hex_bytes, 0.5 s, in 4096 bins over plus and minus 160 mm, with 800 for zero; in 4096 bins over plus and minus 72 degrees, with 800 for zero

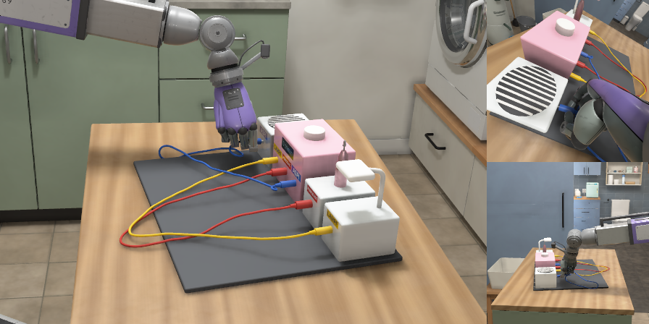R 38 636 1360, 18 93 31, 20 28 -94, 0, tips 16 39 102, 19 59 104, 7 32 70, -8 29 64, -18 31 57. Base. Camera 675, 2 44 90, 100 -4 0

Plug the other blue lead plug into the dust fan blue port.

8087D87F79C07CF872FFF800800800800800800800800800800800800800800800800800800
